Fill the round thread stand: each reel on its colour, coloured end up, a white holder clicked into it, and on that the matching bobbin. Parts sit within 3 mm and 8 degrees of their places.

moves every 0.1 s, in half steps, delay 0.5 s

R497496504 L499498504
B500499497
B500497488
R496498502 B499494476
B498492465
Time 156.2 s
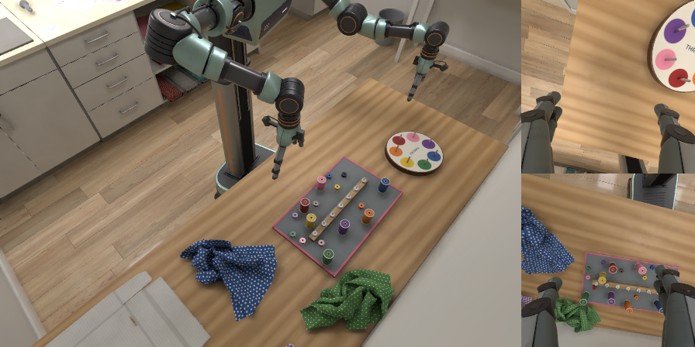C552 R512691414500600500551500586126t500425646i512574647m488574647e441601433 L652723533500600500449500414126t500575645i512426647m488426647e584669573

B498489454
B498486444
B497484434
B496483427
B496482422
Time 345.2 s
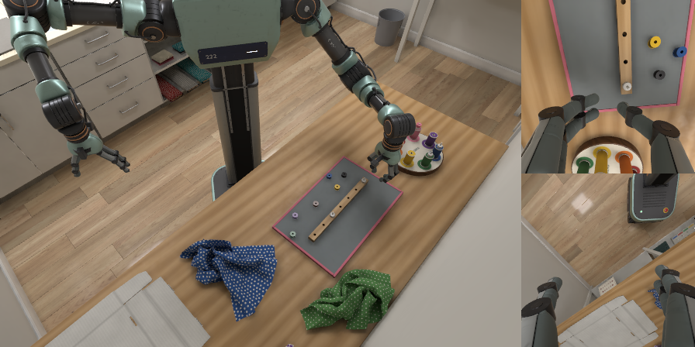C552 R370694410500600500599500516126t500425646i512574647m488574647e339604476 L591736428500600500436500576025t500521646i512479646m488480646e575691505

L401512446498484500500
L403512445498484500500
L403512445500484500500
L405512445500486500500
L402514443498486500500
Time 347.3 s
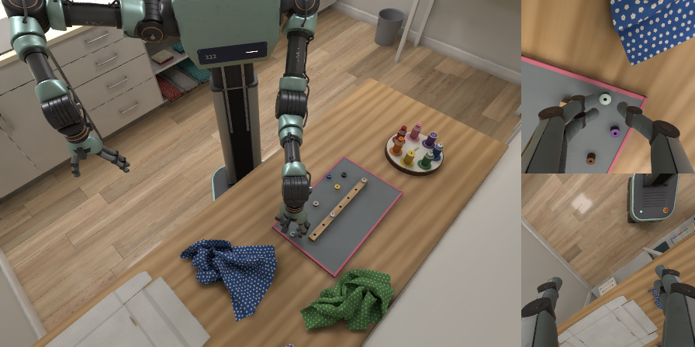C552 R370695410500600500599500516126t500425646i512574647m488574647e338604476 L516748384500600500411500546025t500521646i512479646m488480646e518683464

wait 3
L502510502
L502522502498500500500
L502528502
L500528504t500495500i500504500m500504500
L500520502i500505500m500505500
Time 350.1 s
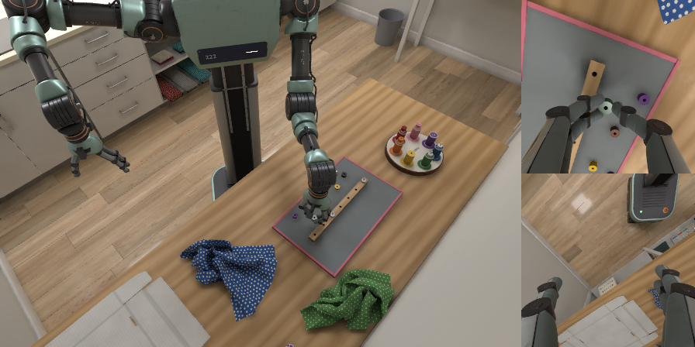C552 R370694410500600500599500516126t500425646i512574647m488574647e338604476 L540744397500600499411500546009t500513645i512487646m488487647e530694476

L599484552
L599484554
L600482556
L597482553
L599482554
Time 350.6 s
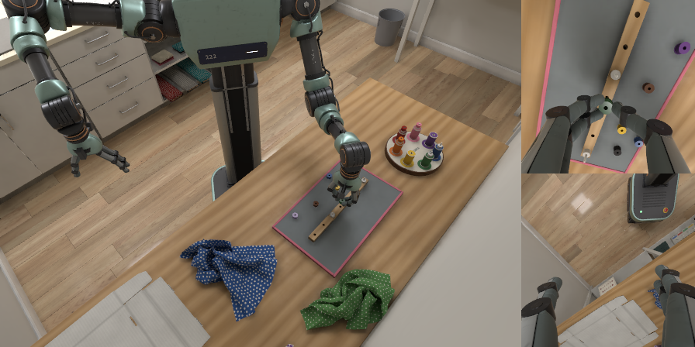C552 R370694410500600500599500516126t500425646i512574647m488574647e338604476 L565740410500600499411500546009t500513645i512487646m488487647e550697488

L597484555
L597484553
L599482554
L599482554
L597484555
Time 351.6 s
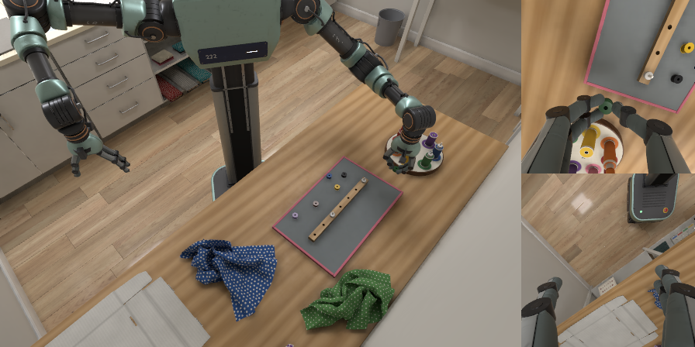C552 R370694410500600500599500516126t500425646i512574647m488574647e338604476 L616732438500600500411500546009t500513645i512487646m488487647e590678513

L574486541
L558488533
L537492524
L524494515
L509496509m500509496
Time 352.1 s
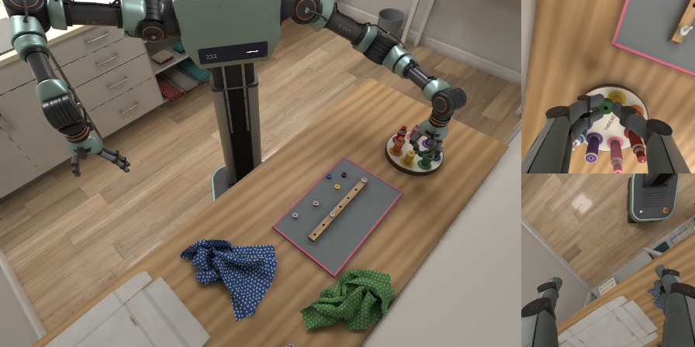C552 R370694410500600500599500516126t500425646i512574647m488574647e338604476 L640728451499600500411500546009t500513645i512487646m488487647e599665519

hold
hold
hold
hold
hold
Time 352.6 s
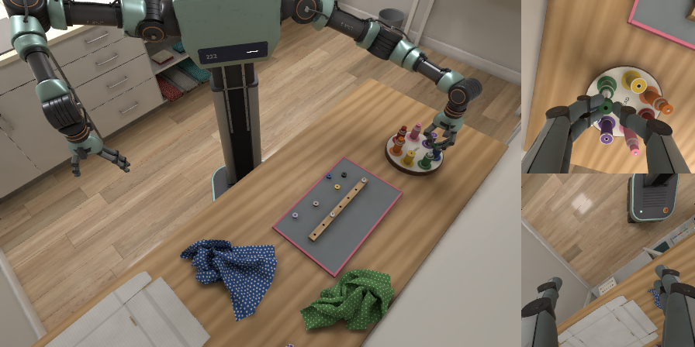C552 R370694410500600500599500516126t500425646i512574647m488574647e338604476 L650727456500600500411500546009t500513645i512487646m488487647e601662518

L496498500
hold
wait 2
L498508502
L498518502
L498524502
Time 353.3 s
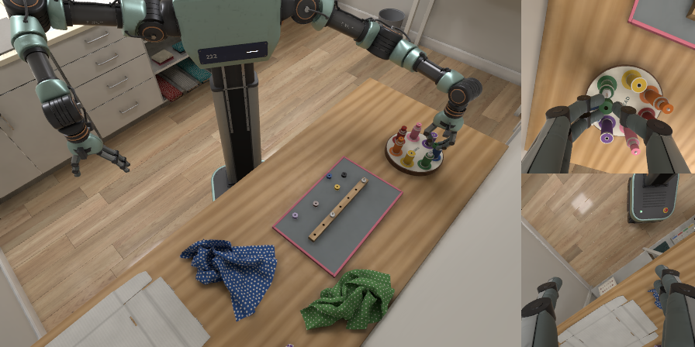C552 R370694410500600500599500516126t500425646i512574647m488574647e339604476 L650726456500600500411500546009t500513645i512487646m488487646e601662519

L500524502
L498520502
L498516502
L500508504
hold
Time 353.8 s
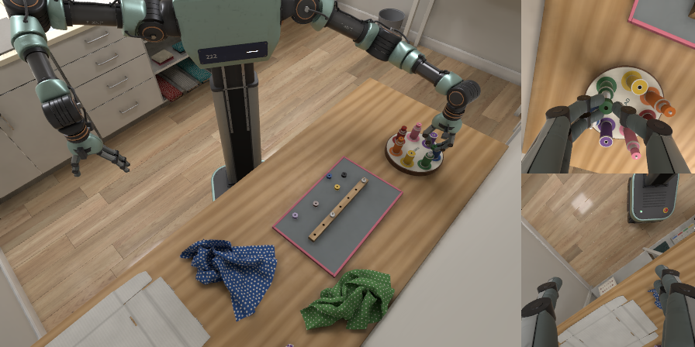C552 R370694410500600500599500516126t500425646i512574647m488574647e339604476 L650730456500600500411500546009t500513645i512487646m488487646e600663518

L498498502
hold
L498500502
L498506502
L498512502
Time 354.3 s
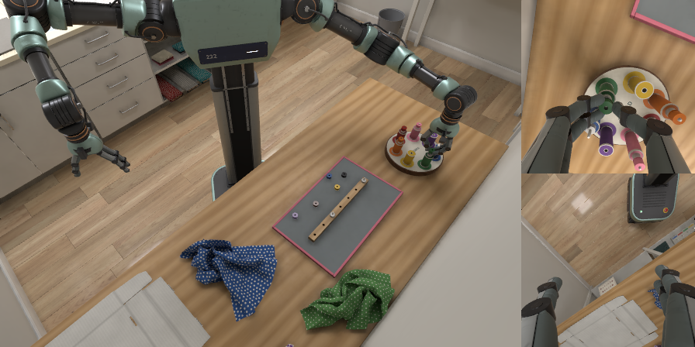C552 R370694410500600500599500516126t500425646i512574647m488574647e338604476 L650734456500600500411500546009t500513645i512487646m488487646e599665517

L498512502
L500506502t500494498i500504499m500506498
L500502502t500498499i500502499m500502499
Lt500501500i500499500m500499500
Lt500502500i500498500m500498500
Lt500503500i500496500m500497500
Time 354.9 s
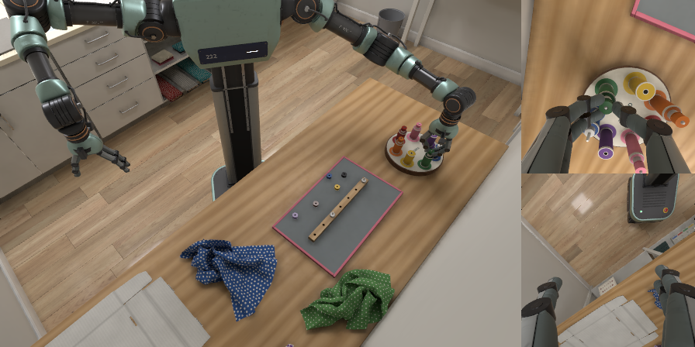C552 R370694410500600500599500516126t500425646i512574647m488574647e338604476 L650736456500600500411500546009t500513645i512487646m488487646e598667516

Li500497500
Lm500498500
Lt500501500
L498496502t500504500i500497500m500496500
L498492502t500504500
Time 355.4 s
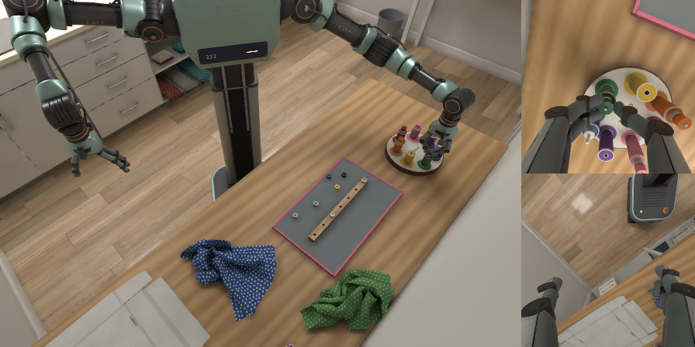C552 R370694410500600500599500516126t500425646i512574647m488574647e338604476 L650736456500600500411500546014t500516646i512485646m488485646e598667516

L498486502i500497500
L498474502500506500500
L494464503500514500500t500501500
L482468502500520500500
L470478500500522500500
L451492498500526500500
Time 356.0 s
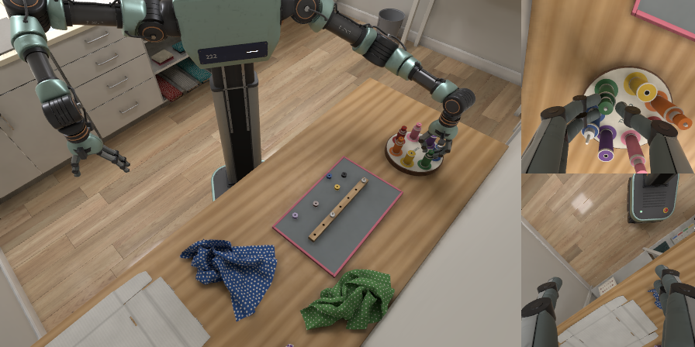C552 R370694410500600500599500516126t500425646i512574647m488574647e338604476 L650736456500600500411500546022t500520646i512481646m488481646e598666516

L439502495500528500500
L429512495500530502500
L423514493500532502500
L419516494498534502500
L419516494498536500500
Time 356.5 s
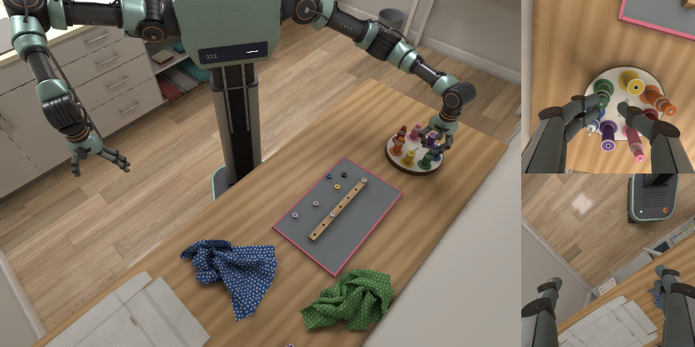C552 R370694410500600500599500516126t500425646i512574647m488574647e338604476 L644730456500600500420500561025t500522646i512480646m488480646e600662522

L421516496500538500500
L421516494500538502500
L423514493500538502500
L423516493500540500500
L421516494500540500500
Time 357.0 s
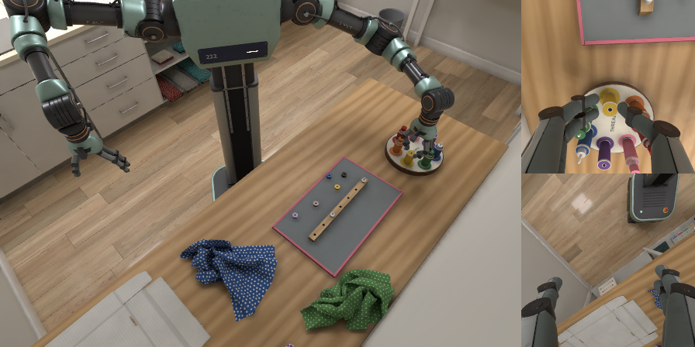C552 R370694410500600500599500516126t500425646i512574647m488574647e339604476 L627733454500600500439500579025t500522646i512480646m488480646e600662529

L419516496500540500500
L421514494500538500500
L423516493500538500500
L421516494500538502500
L423516493500536502500
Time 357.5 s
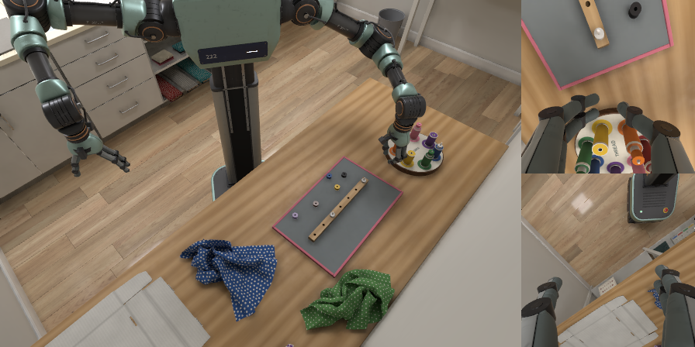C552 R370694410500600500599500516126t500425646i512574647m488574647e339604476 L604738451500600500473500596025t500522646i512480646m488480646e595672530

L421516494500536500500
L423516493500534500500
L425516493500532500500
L429514495500528500500
L435514496500526500500
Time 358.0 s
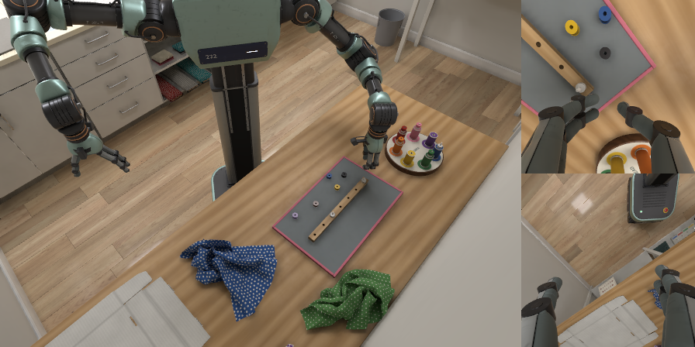C552 R370694410500600500599500516126t500425646i512574647m488574647e339604476 L586742449500600500503500600025t500522646i512480646m488480646e582687529

L445512497500524500500
L457508497500522500500
L468506498500518500500
L478504501500512500500
L486502502
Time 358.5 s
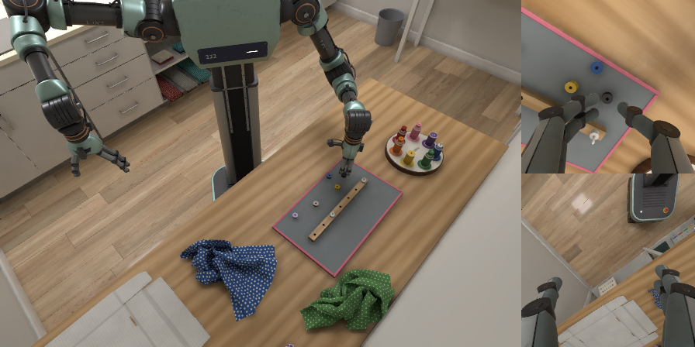C552 R370694410500600500599500516126t500425646i512574647m488574647e339604476 L565747447500600500534500594025t500522646i512480646m488480646e562701526

hold
hold
L502500502
hold
hold
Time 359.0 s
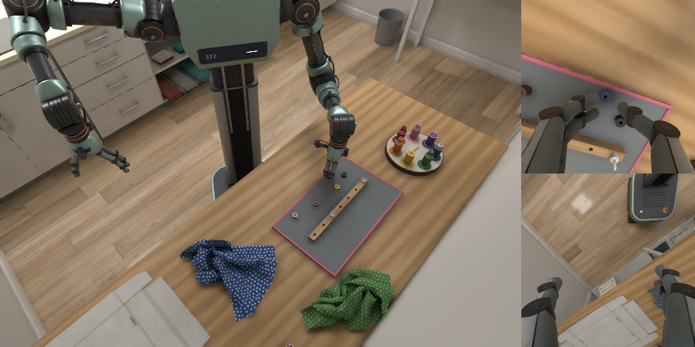C552 R369694410500600500599500516126t500425646i512574647m488574647e339604476 L557748446500600500546500589025t500522646i512480646m488480646e552705524

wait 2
L502498502
hold
L502500502
L502500502
hold
L500504502
L500514502
L500524502
L500528502
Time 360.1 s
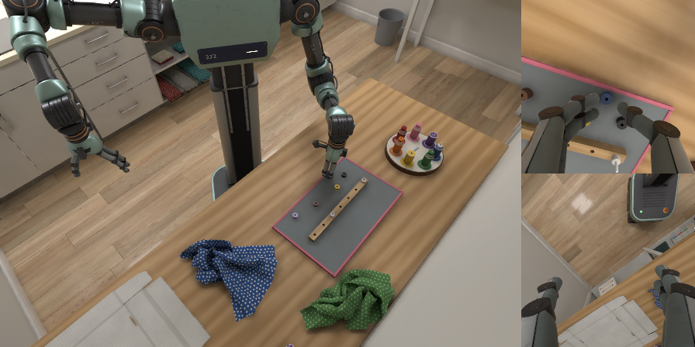C552 R370694410500600500599500516126t500425646i512574647m488574647e339604476 L557749446500600500546500589025t500522646i512480646m488480646e552705524

L500524504t500495500i500504500m500504500
L500516504
L500508502t500495500i500504500m500504500
Lt500495500i500504500m500504500
Lt500495500i500504500m500504500
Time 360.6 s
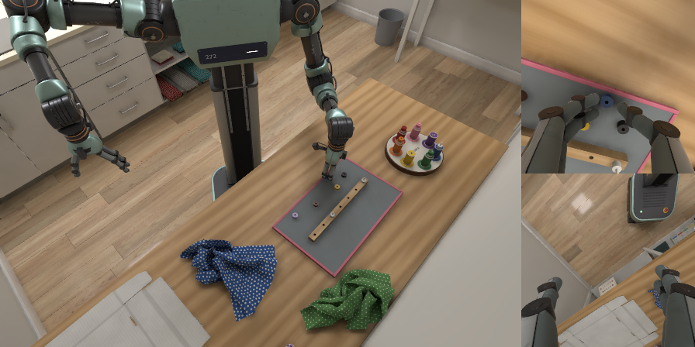C552 R370694410500600500599500516126t500425646i512574647m488574647e339604476 L557753446500600500546500589025t500522646i512480646m488480646e550705524

Lt500495500i500504500m500504500
Lt500499500i500504500m500505500
Lt500497498i500501499m500502499
L502496502t500493497i500503498m500504498
L504484501t500490496i500505498m500505498
